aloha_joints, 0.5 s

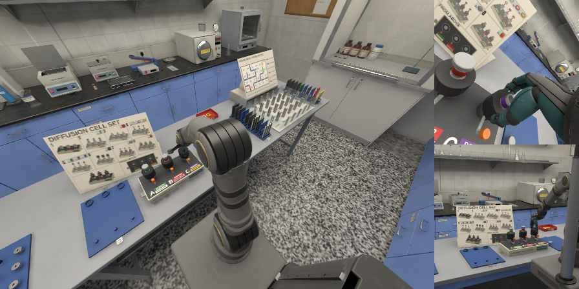R joints 10 11 2 121 -5 12 5, 500 -52 128, 0 0 -100, 99 -16 0, 46, tips 12 7 104, 19 65 105, 3 66 105. Torso joints 575. Base. Camera 2 109 697, 54 -42 -73, -61 -79 0
[0.171, 0.192, 0.031, 2.104, -0.082, 0.207, 0.094, 0.58, 0.012, 0.007, 0.104, 0.019, 0.065, 0.105, 0.003, 0.066, 0.105, 0.575, 0.000, 0.000, 0.000]

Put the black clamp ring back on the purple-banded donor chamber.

[-0.497, 0.357, -0.475, 1.927, -0.671, 0.697, 1.591, 0.39, 0.016, 0.027, 0.102, 0.017, 0.053, 0.103, 0.003, 0.059, 0.104, 0.575, 0.000, 0.000, 0.000]
